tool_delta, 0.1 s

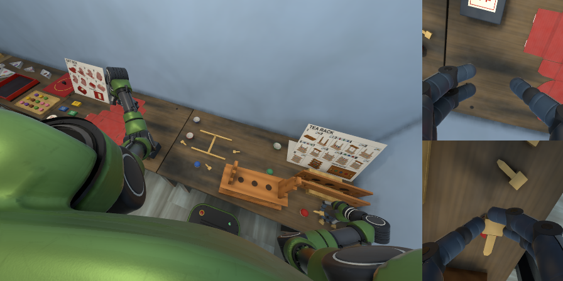R 620 866 50, -5 100 -2, 6 -1 -100, 10, tips 0 -17 145, 12 3 145, -12 18 147. L -482 635 600, 8 100 -2, -97 8 23, 36, tips 0 27 145, 12 -26 147, -12 -25 146. Base. Camera 1720, 0 86 51, 100 0 0

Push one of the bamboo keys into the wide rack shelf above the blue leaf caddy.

R500500500500500500490t500506498i500499500m500491497 L501500500500500500501t500500500i500500500m500500500 B522548499
